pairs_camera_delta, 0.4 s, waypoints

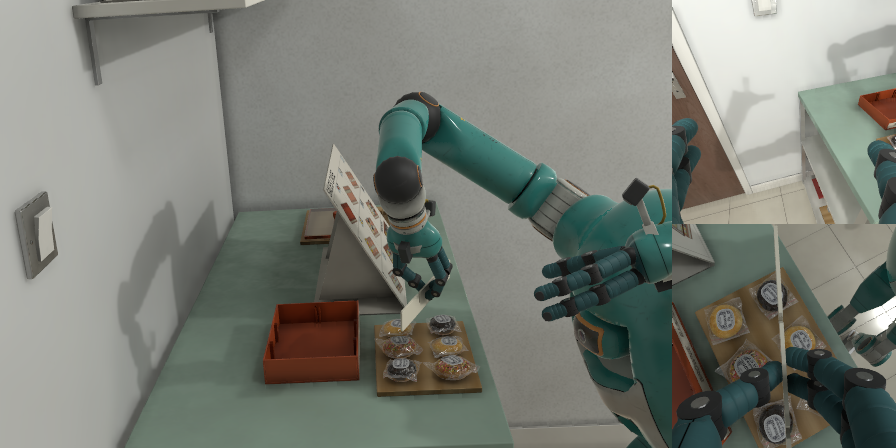R 153 106 1386, 25 74 63, 89 8 -46, 0, tips 0 -8 145, 12 7 146, -12 7 146. L 245 68 925, -89 33 31, 27 -17 95, 126, tips 0 75 145, 12 -74 147, -12 -74 147. Base. Camera 671, -6 -95 -30

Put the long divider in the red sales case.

R: position x=-147 y=-8 z=+54 rotation rx=-2.3 ry=-18.7 rz=-5.8 thumb thumb_x=+0 thumb_y=+13 thumb_z=-7 index index_x=+0 index_y=-10 index_z=-5 middle middle_x=+0 middle_y=-10 middle_z=-4 | L: position x=+0 y=+0 z=+0 | base forward=+0 left=+0 turn_left=+0.0
